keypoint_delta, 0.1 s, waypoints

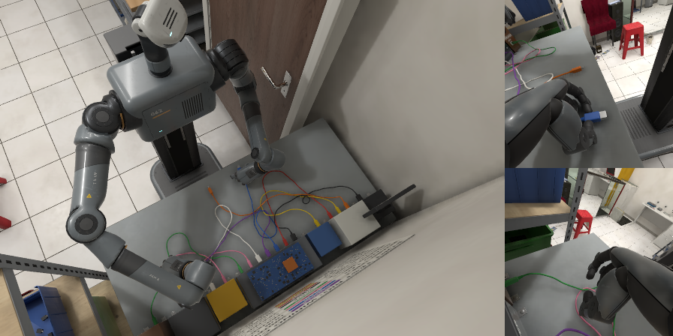R -188 1216 52, -8 97 -24, -83 6 55, 10, tips 17 28 107, 26 65 109, 6 44 75, -13 40 66. L 48 1342 487, -15 94 31, 77 -9 64, 2, tips 17 -33 107, 25 -58 109, 6 -44 68, -13 -40 60. Base. Camera 1342, 7 93 36, 100 -7 0

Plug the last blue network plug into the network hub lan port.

R501500500500500499500500499t500500500i500500500m500500499r500501500 L510484498496500497503499503t505473483i498525479m500500496r500499498 B500500499
